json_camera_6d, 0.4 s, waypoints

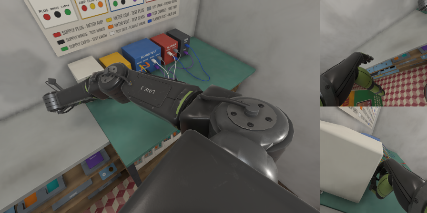R -284 -62 733, 10 18 98, 75 -66 4, 0, tips 16 36 106, 19 55 108, 6 46 63, -10 43 55, -22 42 51. L -447 295 164, 0 62 78, 77 50 -40, 96, tips 15 12 123, 21 -106 124, 4 -106 125, -13 -107 122, -28 -104 102. Base. Head -50 51. Camera 571, 0 -62 -78
{"right": {"position": [-0.284, -0.062, 0.733], "rotation": [-0.649, -0.735, 0.196, 0.754, -0.655, 0.043], "gripper": 0.000, "thumb": [0.016, 0.036, 0.106], "index": [0.019, 0.055, 0.108], "middle": [0.006, 0.046, 0.063], "ring": [-0.010, 0.043, 0.055], "little": [-0.022, 0.042, 0.051]}, "left": {"position": [-0.447, 0.295, 0.164], "rotation": [0.639, -0.603, 0.478, 0.770, 0.499, -0.399], "gripper": 0.096, "thumb": [0.015, 0.012, 0.123], "index": [0.021, -0.106, 0.124], "middle": [0.004, -0.106, 0.125], "ring": [-0.013, -0.107, 0.122], "little": [-0.028, -0.104, 0.102]}, "base": [0.000, 0.000, 0.000], "head": [-0.879, 0.898]}

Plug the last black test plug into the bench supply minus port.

{"right": {"position": [-0.284, -0.065, 0.734], "rotation": [-0.647, -0.737, 0.195, 0.756, -0.653, 0.042], "gripper": 0.004, "thumb": [0.016, 0.032, 0.106], "index": [0.018, 0.059, 0.108], "middle": [0.006, 0.045, 0.063], "ring": [-0.011, 0.043, 0.056], "little": [-0.022, 0.042, 0.051]}, "left": {"position": [-0.447, 0.295, 0.164], "rotation": [0.639, -0.603, 0.478, 0.770, 0.498, -0.399], "gripper": 0.096, "thumb": [0.015, 0.012, 0.123], "index": [0.021, -0.106, 0.124], "middle": [0.004, -0.106, 0.125], "ring": [-0.013, -0.107, 0.122], "little": [-0.028, -0.104, 0.102]}, "base": [0.000, 0.000, 0.000], "head": [-0.878, 0.898]}
